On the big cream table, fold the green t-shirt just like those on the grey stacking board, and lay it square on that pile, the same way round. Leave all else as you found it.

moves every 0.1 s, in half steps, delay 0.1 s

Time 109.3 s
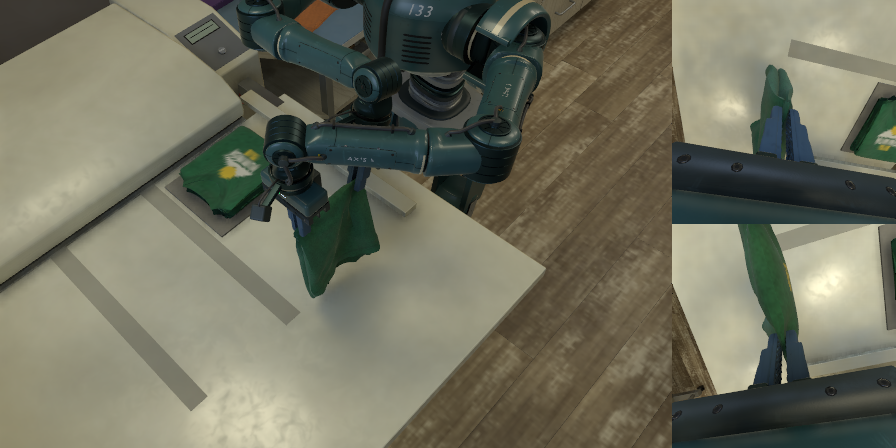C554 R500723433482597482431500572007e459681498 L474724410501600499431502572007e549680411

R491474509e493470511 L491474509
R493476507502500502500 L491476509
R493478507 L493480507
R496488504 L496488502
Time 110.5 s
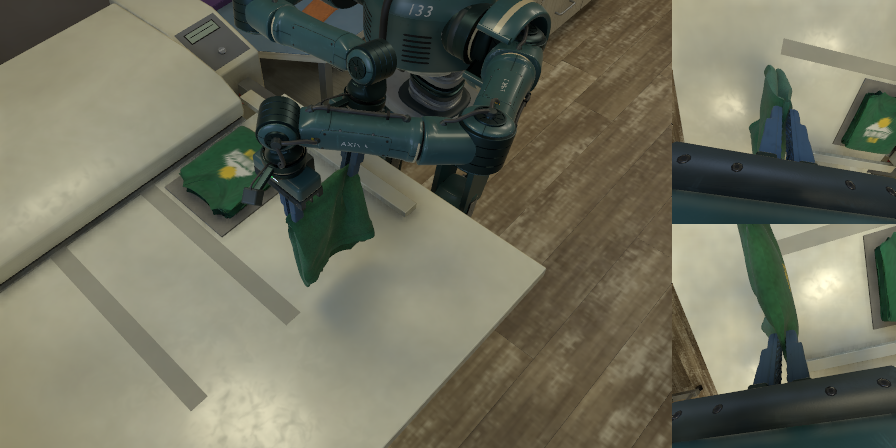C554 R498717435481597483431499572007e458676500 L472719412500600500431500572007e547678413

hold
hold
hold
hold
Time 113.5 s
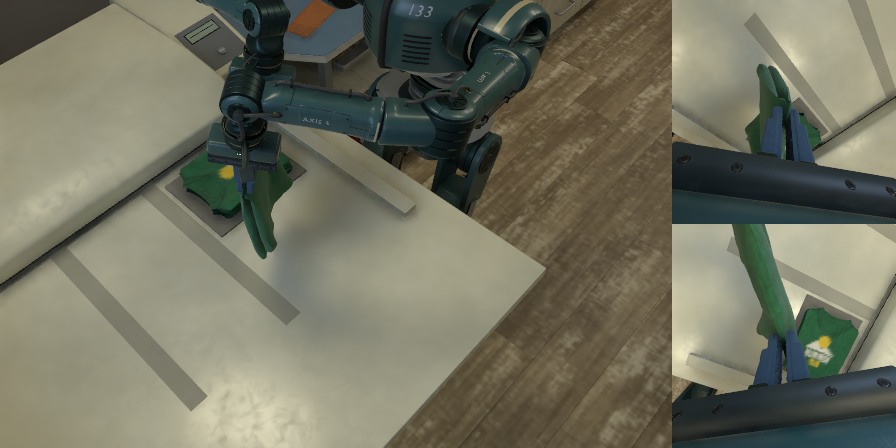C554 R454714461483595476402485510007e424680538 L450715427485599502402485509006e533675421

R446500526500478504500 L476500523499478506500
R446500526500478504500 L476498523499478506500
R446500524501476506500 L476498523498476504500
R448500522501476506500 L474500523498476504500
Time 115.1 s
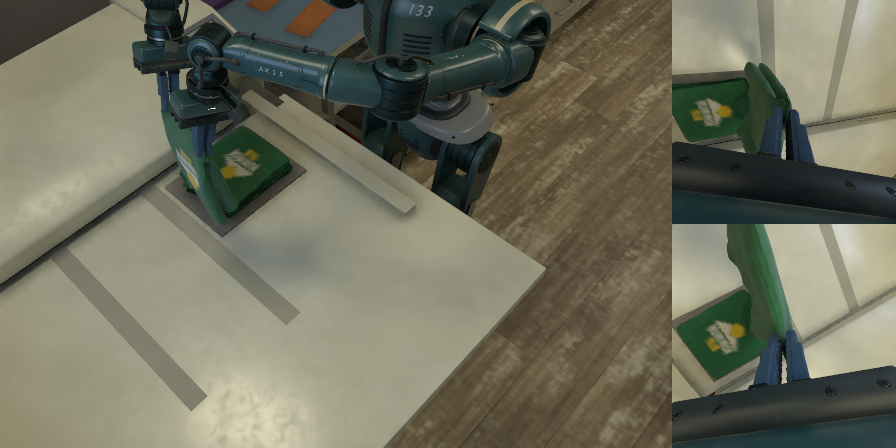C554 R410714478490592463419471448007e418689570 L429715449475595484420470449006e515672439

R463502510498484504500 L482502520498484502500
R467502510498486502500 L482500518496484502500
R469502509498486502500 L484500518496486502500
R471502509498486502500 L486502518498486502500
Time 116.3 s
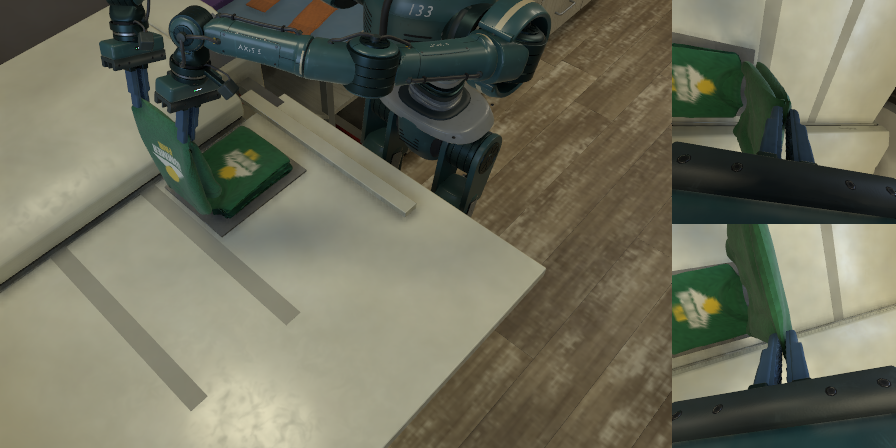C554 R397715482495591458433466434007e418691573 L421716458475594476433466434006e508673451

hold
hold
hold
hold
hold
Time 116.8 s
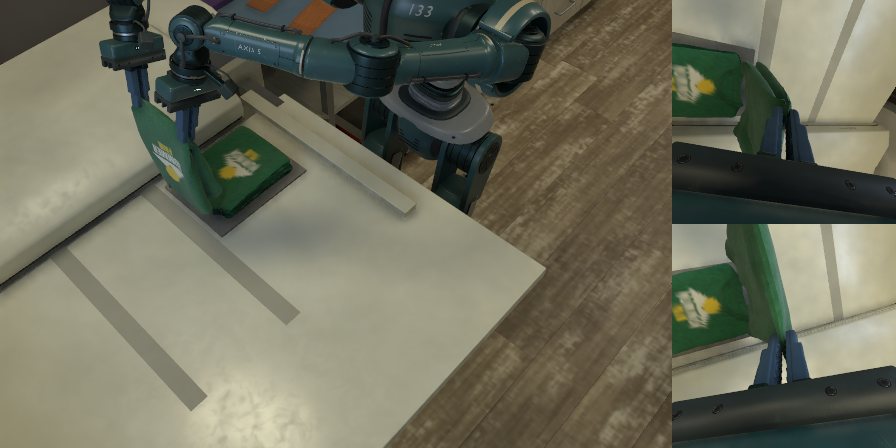C554 R397715482495591458433466434007e418691573 L421716458475594476433466434006e508673451

R505506489 L504506496500498500500
R510514483500498500500 L504514496498496498500
R509520487 L504522496
R504524496 L502526500
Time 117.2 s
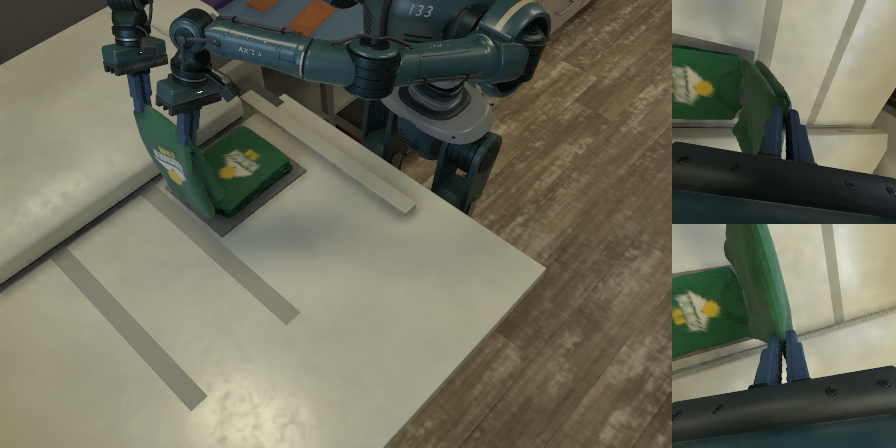C554 R398719479495591458433466433007e418692572 L421720457476594475434465433006e507674451

R502526502500500502500 L502528502e505506491
R504528504 L504530502e503504492
R507530505 L507528505500500502500
R509528507 L507528507
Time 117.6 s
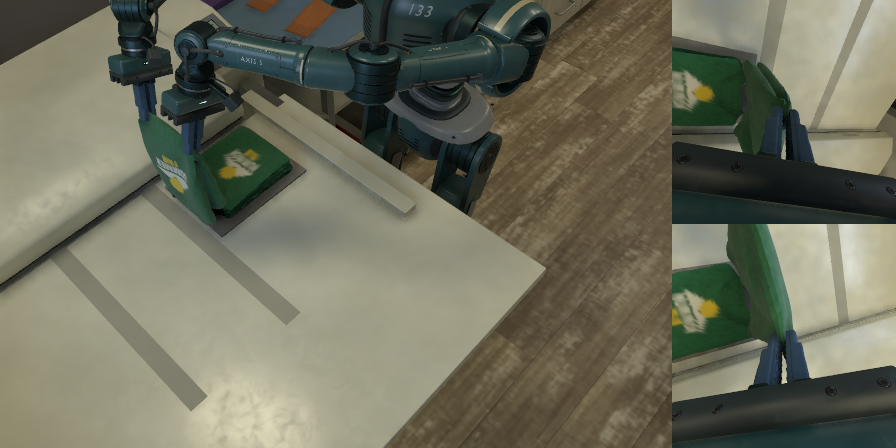C554 R399724480494591458434465434007e418695574 L422725458476594475434465433006e508676449

R511526511498500500500 L511528511
R514526515 L514528515498500500500
R516526518 L516526516
R518526518500498502500 L518526518
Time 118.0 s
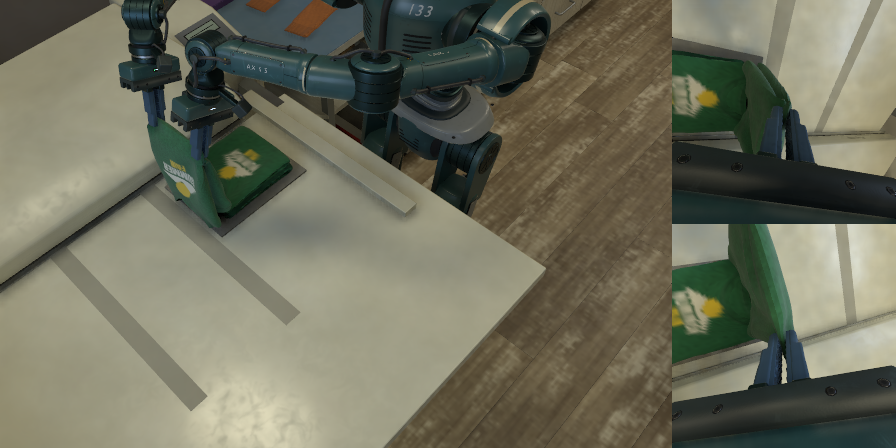C554 R402730483494590458434465434007e418697579 L425732461475593474434464434006e509678446

R520526520 L520526520
R520526522 L522526522
R521526524498500500500 L522526522
R523526524 L522528522500498500500
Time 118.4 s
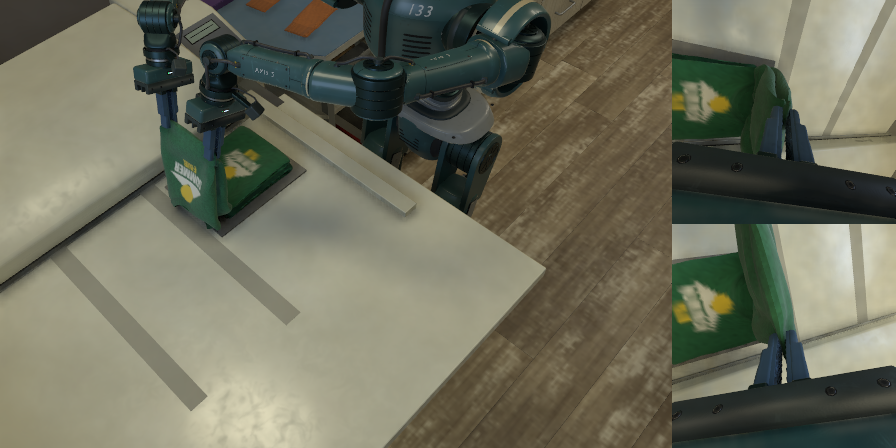C554 R406736487493590457434464434007e420699585 L430737466475593474434464434006e510679443

R523526524 L522528522
R520526522 L520526522498500500500e502500498
R520524522 L520524522e502496500
R518520520 L518520520
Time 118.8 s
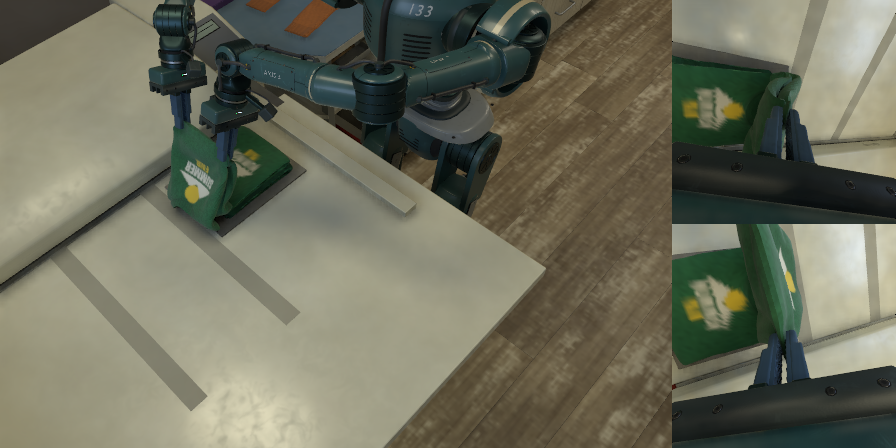C554 R411742492493590457434464434007e422700591 L434743471474593473434463434006e511679443

R516518516498500502500 L516518516
R513514513 L513514513
R509508507500498500500 L509508507
hold
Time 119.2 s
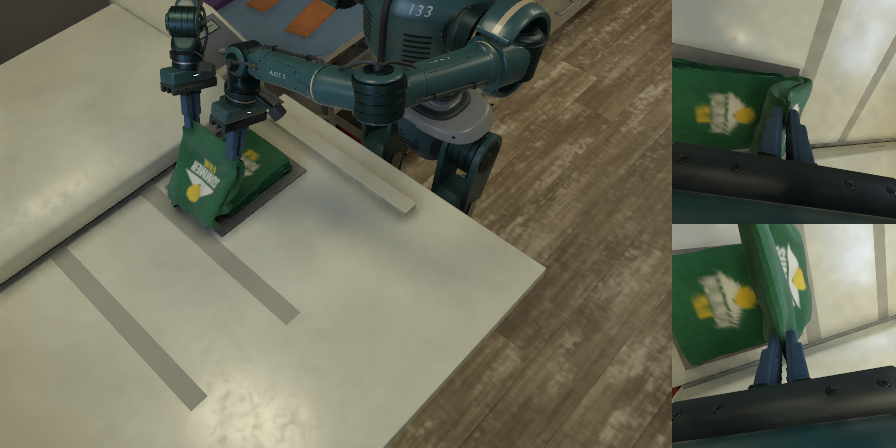C554 R414745495493590456434463434007e423701594 L437746474474593473434463434006e511680442

hold
hold
hold
R505498506 L503500506500500502500
R509500513 L507500511
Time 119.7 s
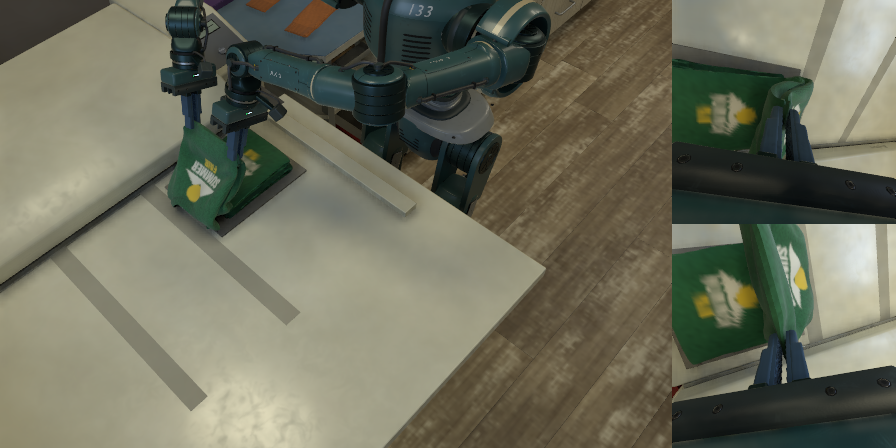C554 R414745496493590456435463434007e423701595 L438747474474593474435463434006e511680442

R514500517 L514500517498500502500
R518500518498500502500 L518500520
R520500522 L520502520498500502500
R520500522 L520502522
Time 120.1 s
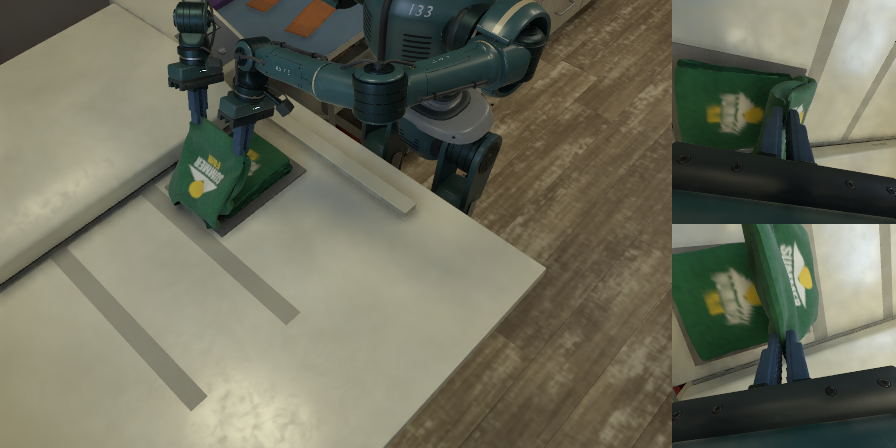C554 R418745500492589456435462434007e426700600 L441747478472592473435461435006e511679442

R522502522498500500500 L522504522
R522506522 L522506522
R520510522 L520508522498498500500
R518510520500500502500 L518510520
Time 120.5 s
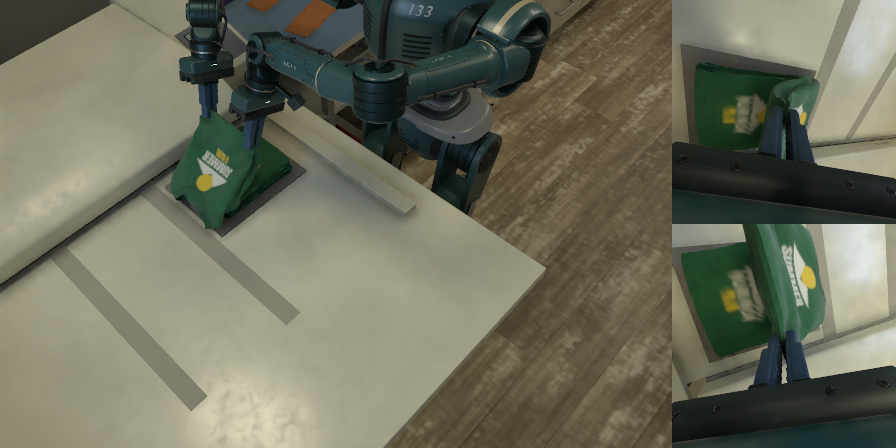C554 R423747505492589455435461435007e428699605 L446748483472592472436460434006e510679443

R516510518 L516512516498500502500
R516512514498498500500 L516514514
R511512511 L511512513e497496506
R509510509500500502500 L507510509
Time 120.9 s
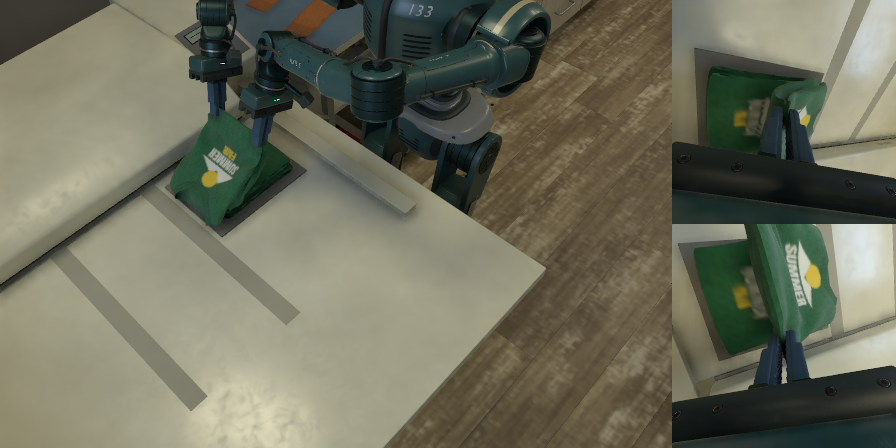C554 R426749508491588454435460435007e431698609 L449751486471591471436459435006e510679444

L505506506
hold
R500500500
hold
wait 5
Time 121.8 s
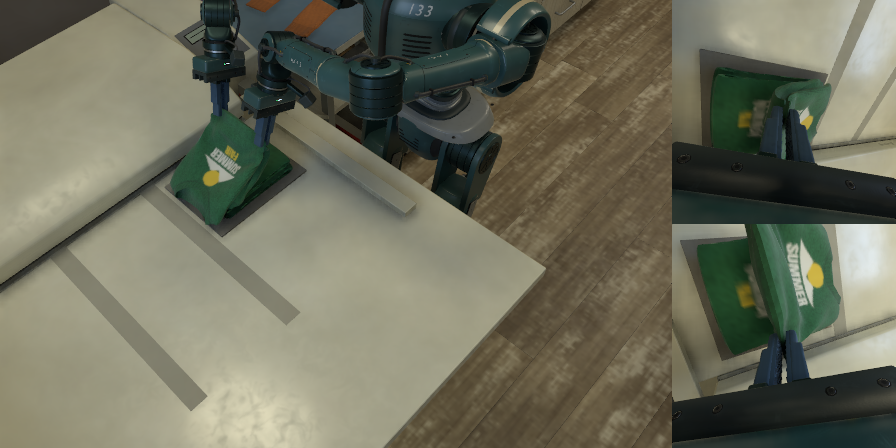C554 R426750509490588454435460435007e431698609 L450751487471591471436459435006e510679444

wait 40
R500500502 L502500500498500500500
R505506506 L504504504
R509512509498498500500 L509510507
R511516513 L513516511
R514518515498500500500 L514520515498500500500
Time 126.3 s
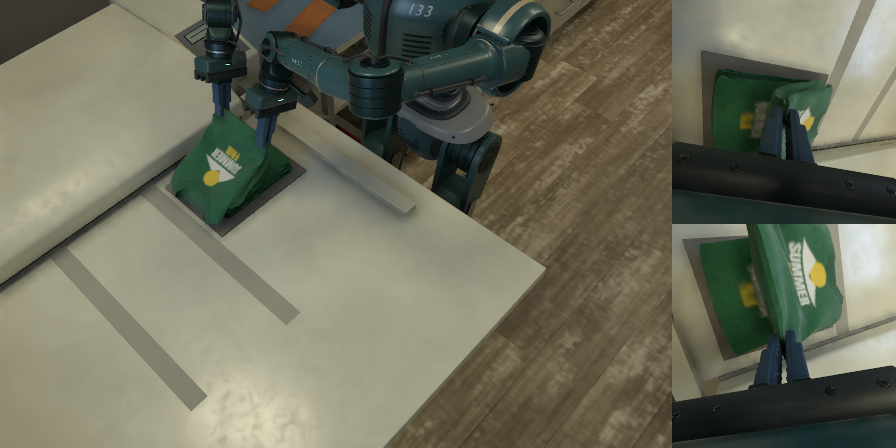C554 R428752510491588454436459435007e433698611 L451753488471591471436459435006e509680445

R514520515 L514522515498500502500
R514524515498500502500 L514524515
R514526515 L513526513
R511526513 L513526511498500500500
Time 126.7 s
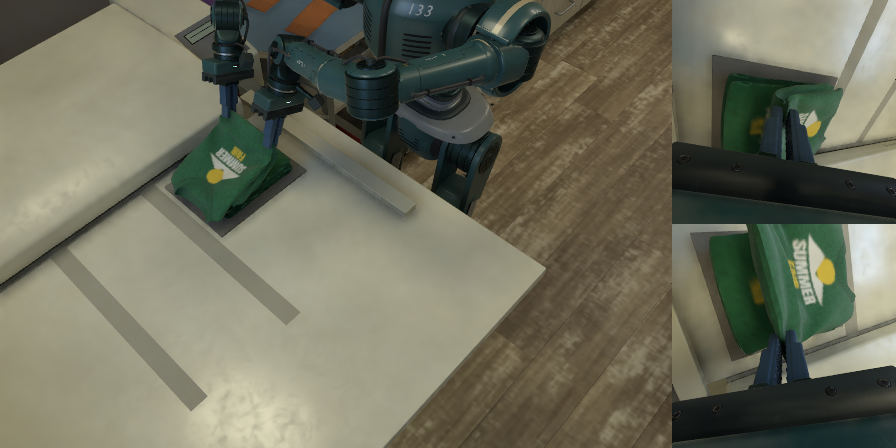C554 R431757513490587453436458436007e435698614 L454758491470591470436458436006e508682447

R511526511498498502500 L511526511
R509526511 L509526509498500502500
R509524509 L507526507
R507524505498500502500 L507526507
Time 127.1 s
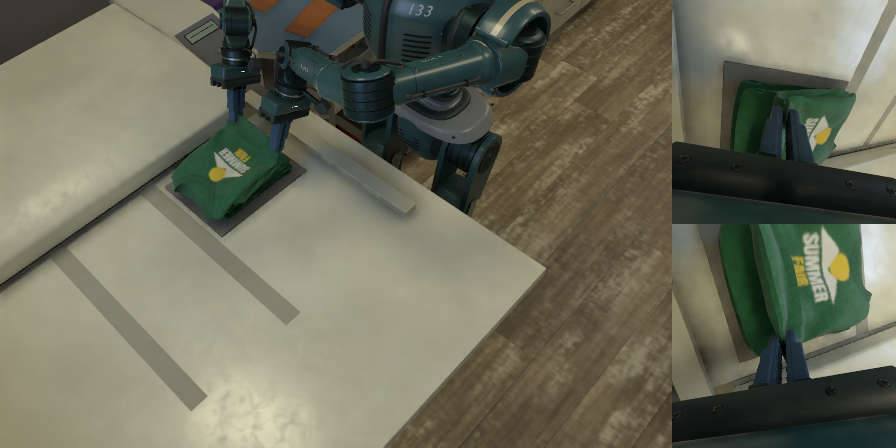C554 R433763516489587452437457436007e436698616 L456764494469590469436456437006e506685448

R505522506 L505522506498500502500
R505518506 L504518504
R502514504498500502500 L504514504498500500500
R502510502 L502510502498498500500
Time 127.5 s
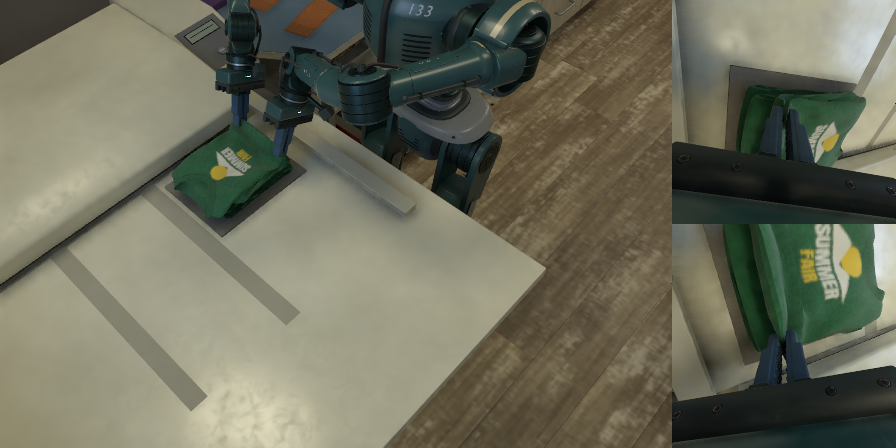C554 R434767517488586451437455437007e436698616 L458769495468589468437455437006e505688450

hold
hold
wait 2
R500500500500500500507 L500500500500500500508
R500502502502500498500 L500502502502502500500
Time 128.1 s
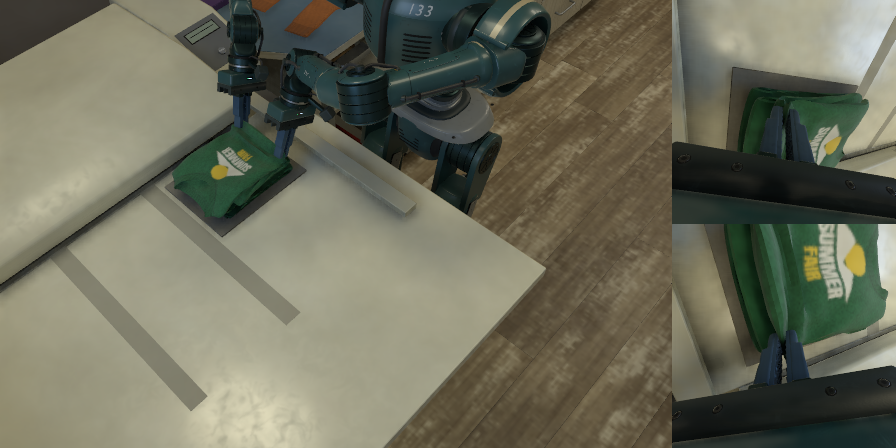C554 R434768517488586450437454437007e436698616 L458769495468589467437454437006e505688450

R502504504504500498513 L502504504504502498514
R504504504508500495500 L505504506507500493500
R507502505509500491511 L505504506509500491511
R505502506511500489500 L505502506511500491500e507500487
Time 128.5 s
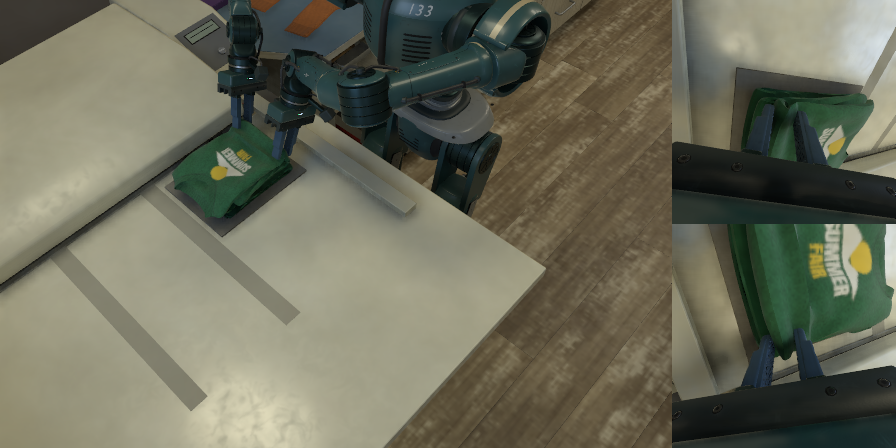C554 R435769518490588454436459435028e435699615 L458770496471591471435459436029e505689449

R505502508513500487511 L507500507513500489511
R507500507515500486500 L507500507515500486500
R507498505514500484504 L507500507516500484503
R504496504514500484500 L505498506516500484500
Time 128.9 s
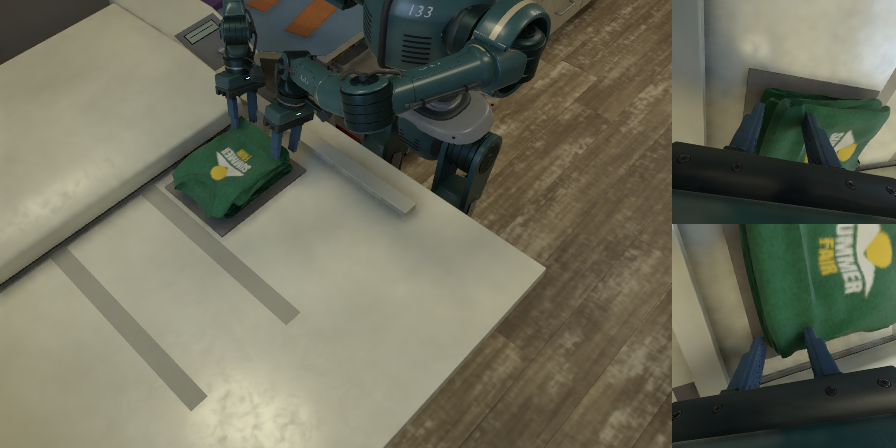C554 R436769519500593463432473432046e433700612 L460770497480596481432472432046e507691446

R502496502516500484500e482500478 L502496502516500484500
R500498502515500486500 L502496500513500487500
R500496500509500491500 L500496500511500491500
R500498500506500495500
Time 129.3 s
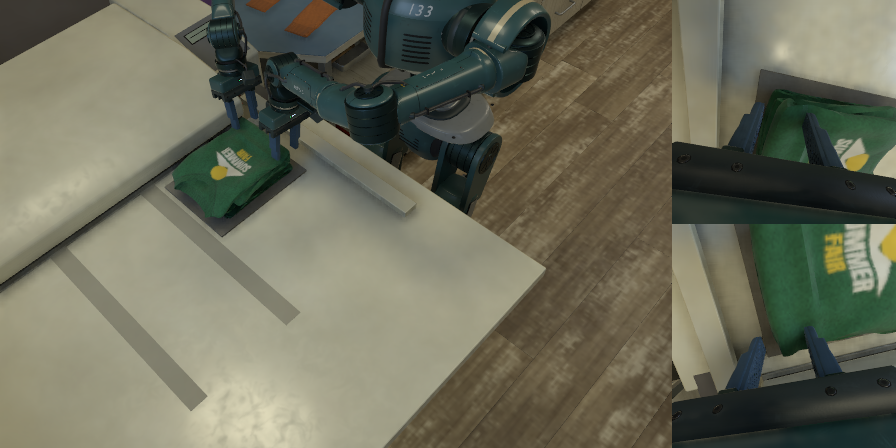C554 R436768520510596473430488430046e431701608 L460769498491599491430487430046e509693443

L500500500502500498500
hold
hold
R500500498500502498500 L500502500500500498500
